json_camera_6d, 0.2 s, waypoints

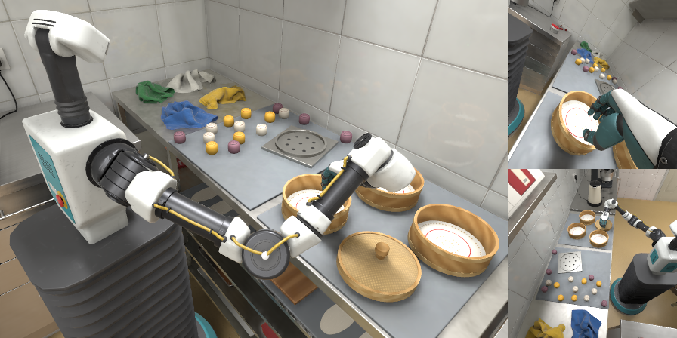R 209 65 924, -15 68 72, -39 -71 58, 27, tips 15 26 124, 21 68 125, 4 68 125, -12 68 122, -28 68 110. Base. Camera 759, 1 -82 -58
{"arm": {"position": [0.209, 0.065, 0.924], "rotation": [-0.907, 0.193, -0.376, -0.393, -0.711, 0.583], "gripper": 0.027, "thumb": [0.015, 0.026, 0.124], "index": [0.021, 0.068, 0.125], "middle": [0.004, 0.068, 0.125], "ring": [-0.012, 0.068, 0.122], "little": [-0.028, 0.068, 0.110]}, "base": [0.000, 0.000, 0.000]}

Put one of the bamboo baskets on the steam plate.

{"arm": {"position": [0.209, 0.076, 0.931], "rotation": [-0.907, 0.196, -0.374, -0.393, -0.714, 0.579], "gripper": 0.028, "thumb": [0.014, 0.026, 0.124], "index": [0.021, 0.068, 0.125], "middle": [0.004, 0.069, 0.125], "ring": [-0.012, 0.069, 0.122], "little": [-0.027, 0.071, 0.110]}, "base": [0.000, 0.000, 0.000]}
